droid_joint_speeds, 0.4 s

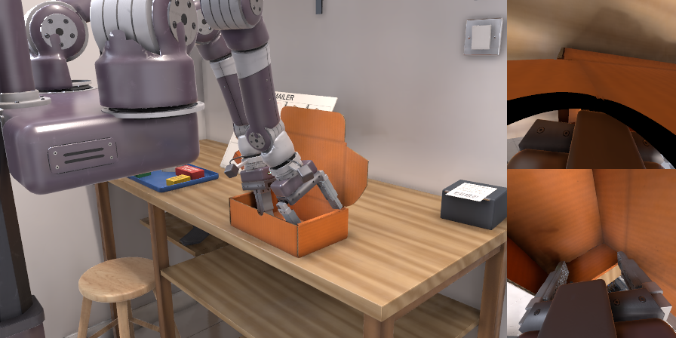R joints -27 38 72 51 -82 26 21, 468 -90 59, 41 -29 -87, 89 -6 45, 94. L joints -7 59 42 58 41 24 -33, 464 77 15, 0 -27 -96, -3 -96 27, 0. Torso joints 853. Base. Camera -214 -734 428, 60 76 -26, 78 -63 -3

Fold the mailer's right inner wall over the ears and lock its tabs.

[-0.05, -0.30, -0.22, 0.43, 0.50, 0.03, -0.15, 0.00, -0.01, -0.09, 0.04, 0.06, 0.03, -0.01, -0.02, 1.00, 0.001, 0.000, 0.000, 0.000]
